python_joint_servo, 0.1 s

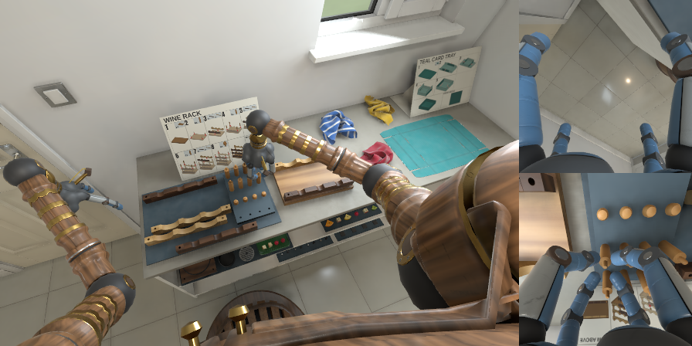R joints 49 46 -88 97 47 -96 2, 642 -188 110, -1 0 -100, 74 68 0, 30, tips 0 -25 179, 25 0 179, 0 25 179, -25 0 179. L joints 17 22 8 91 -3 -113 64, 638 480 125, 0 0 -100, 0 -100 0, 195, tips 0 110 179, 110 0 179, 0 -110 179, -110 0 179. Torso joints 549. Base. Head -18 56. Camera 105 -21 941, 53 -17 -83, -30 -95 0
right.servo_j([0.857, 0.803, -1.533, 1.696, 0.813, -1.683, 0.036])
right.gripper.move(0.030)
right.move_thumb(0.000, -0.025, 0.179)
right.move_index(0.025, 0.000, 0.179)
right.move_middle(0.000, 0.025, 0.179)
right.move_ring(-0.025, 0.000, 0.179)
left.servo_j([0.302, 0.388, 0.140, 1.586, -0.057, -1.968, 1.117])
left.gripper.move(0.195)
left.move_thumb(0.000, 0.110, 0.179)
left.move_index(0.110, 0.000, 0.179)
left.move_middle(0.000, -0.110, 0.179)
left.move_ring(-0.110, 0.000, 0.179)
torso.move(0.549)
base.move(0.000, 0.000, 0.000)
head.move(-0.307, 0.979)

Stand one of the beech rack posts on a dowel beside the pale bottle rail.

right.servo_j([0.861, 0.776, -1.555, 1.651, 0.780, -1.636, 0.013])
right.move_ring(-0.026, 0.000, 0.179)
